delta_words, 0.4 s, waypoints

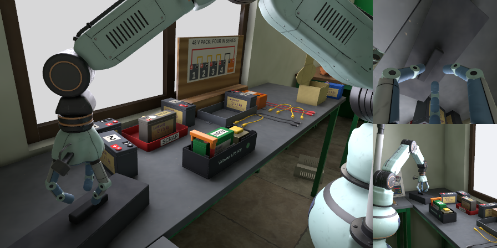R -199 344 458, -2 100 0, -89 -1 45, 40, tips 0 -31 144, 23 13 143, -23 14 143. Base. Camera 438, 1 37 93, 100 -4 0

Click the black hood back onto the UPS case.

R down 18 tipaway 0 open 24t500491502i512507503m488506503 B500500500
